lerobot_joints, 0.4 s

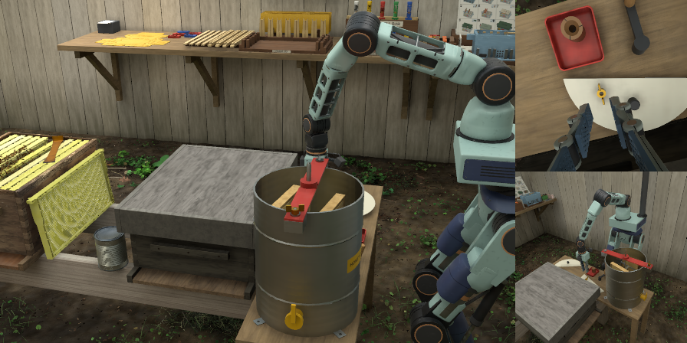R joints -8 66 -24 98 50 29 -49, 500 -95 129, -2 0 -100, 1 100 0, 28. Torso joints 373. Base. Camera 232 1605 1000, 24 -88 -40, -97 -25 -2
{"j1.pos": -7.7, "j2.pos": 65.7, "j3.pos": -24.3, "j4.pos": 98.1, "j5.pos": 50.3, "j6.pos": 29.2, "j7.pos": -49.3, "grip.pos": 20, "t1.pos": 373.1, "forward.pos": 0.0, "left.pos": 0.0, "turn_left.pos": 0.0}

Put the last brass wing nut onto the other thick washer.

{"j1.pos": -6.4, "j2.pos": 66.9, "j3.pos": -23.1, "j4.pos": 97.5, "j5.pos": 51.7, "j6.pos": 27.5, "j7.pos": -51.1, "grip.pos": 20, "t1.pos": 372.9, "forward.pos": 0.0, "left.pos": 0.0, "turn_left.pos": 0.0}
